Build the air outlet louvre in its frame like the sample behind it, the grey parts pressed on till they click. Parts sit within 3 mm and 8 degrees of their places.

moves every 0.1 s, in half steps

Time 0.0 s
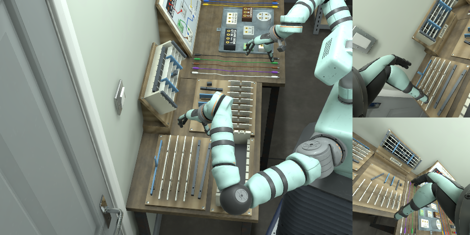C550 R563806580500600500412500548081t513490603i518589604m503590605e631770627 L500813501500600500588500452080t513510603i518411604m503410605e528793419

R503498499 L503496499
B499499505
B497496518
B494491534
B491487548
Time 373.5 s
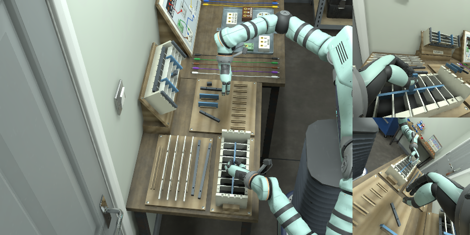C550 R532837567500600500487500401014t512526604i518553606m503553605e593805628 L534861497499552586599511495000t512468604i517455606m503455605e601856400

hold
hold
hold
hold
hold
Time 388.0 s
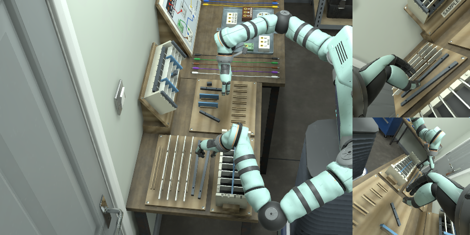C550 R532837567500600500487500401014t512526604i518553606m503553605e593805628 L509856503496600508598505480021t512477605i518444606m503444605e557829425

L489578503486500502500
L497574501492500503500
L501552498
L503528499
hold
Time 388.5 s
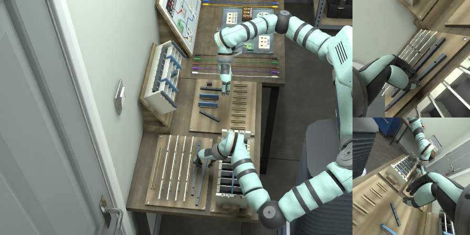C550 R532837567500600500487500401014t512526604i518553606m503553605e593805628 L508872503495600500598505480021t512477605i518444606m503444605e559836428

hold
hold
L502482496t500496500i500505499m500504500
L500468491t501489497i500509497m500503499
L496476473502502501500t500498500i500503500m500501500
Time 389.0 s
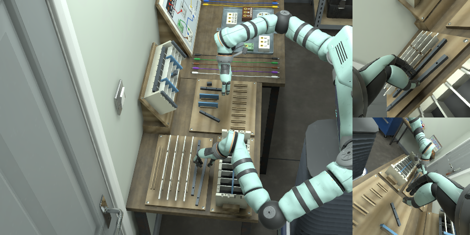C550 R532837567500600500487500401014t512526604i518553606m503553605e593805628 L507870503495600501598505480014t513474604i518448605m503446605e559835427

L491494457504502502500t501495499i500503500m500501500
L492512467t502483493i500510496m501506498
L498524486t501500500i500501500m501500500
L502518496t501489496i500508497m500504499
Lt499510503i500494502m500499501
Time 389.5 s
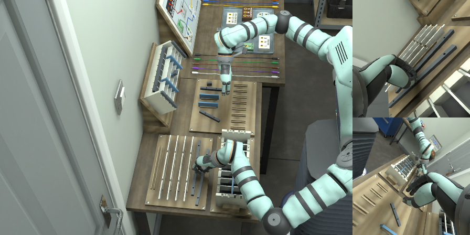C550 R532837567500600500487500401014t512526604i518553606m503553605e593805628 L506873496494600502598506479001t514465602i518453604m504449604e562836422

hold
Lt499509503
L501498498m500499501
L500504500
L500512500
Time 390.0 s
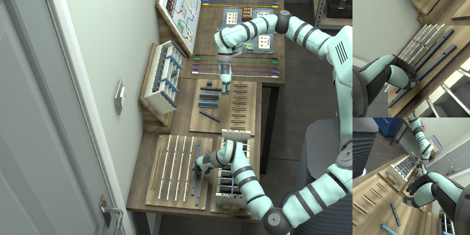C550 R532837567500600500487500401014t512526604i518553606m503553605e593805628 L506874496494600502598506479012t513473604i518449605m504448605e562836422

L500514500497500501500
L503512499
L503506499500500500500
hold
hold
Lt500496500i500504500m500504500
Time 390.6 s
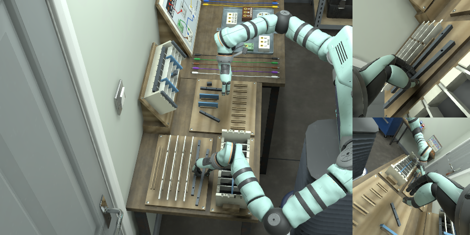C550 R532837567500600500487500401014t512526604i518553606m503553605e593805628 L505877497494600501598506479012t513473605i518448605m504448605e562838423

hold
hold
Lt500497500
Lt501495499i500503500m499503499
Lt501493499i500504500m499504499
Lt501492497i500505499m499505498
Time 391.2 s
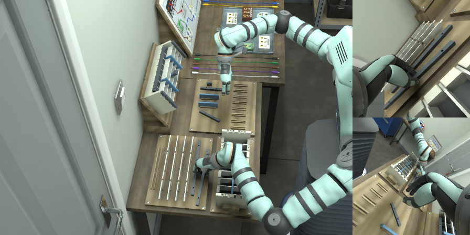C550 R532837567500600500487500401014t512526604i518553606m503553605e593805628 L505877497494600501598506479007t513471605i518451606m503451606e562838423

Lt501491497i499506499m500505498
Lt501490496i499506498m501505497
hold
hold
L503474499
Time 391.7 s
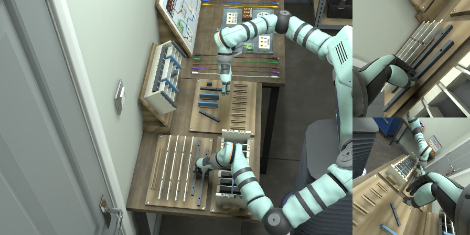C550 R532837567500600500487500401014t512526604i518553606m503553605e593805628 L505877497494600501598506479005t513471605i517452606m503453605e562838423

L503446499
L503420499e481460497
L509406500e479450496
L533410501
L560426502500498500500
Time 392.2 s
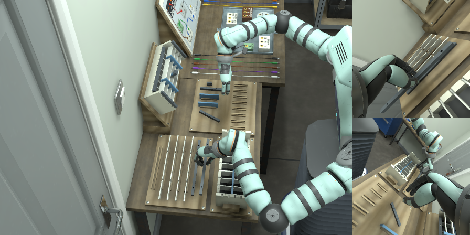C550 R531837567500600500487500401014t512526604i518553606m503553605e593805628 L508857497494600502598506479005t513471605i517452606m503453605e559828421

L584456503500496500500
L599482504499494497500
L604496504499494497500
L604502504499494497500
L599516504499494497500
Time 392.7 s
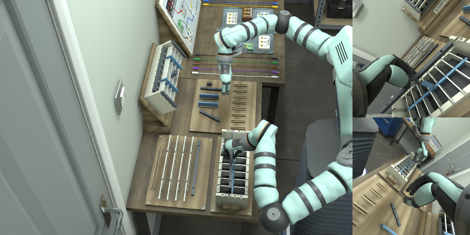C550 R532837567500600500487500401014t512526604i518553606m503553605e593805628 L531851497494600501598506483005t513471605i517452606m503453605e558823419

L589532506
L561544504499498497500
L529548501
L512530499
L505508498
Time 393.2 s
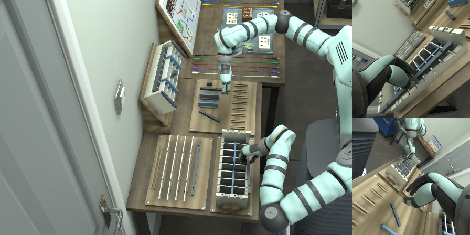C550 R532837567500600500487500401014t512526604i518553606m503553605e593805628 L547862498495600500599505486005t513471605i517452606m503453605e559829421

hold
hold
L502498501504502500500
L502500501508506502500
L500502500508508502500
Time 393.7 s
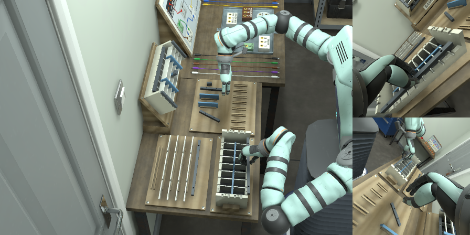C550 R532837567500600500487500401014t512526604i518553606m503553605e593805628 L547863498495600504598506484005t513471605i517452606m503453605e560830420

L500502500508508502500
L503504499
L503508499
L502508501
L503508499
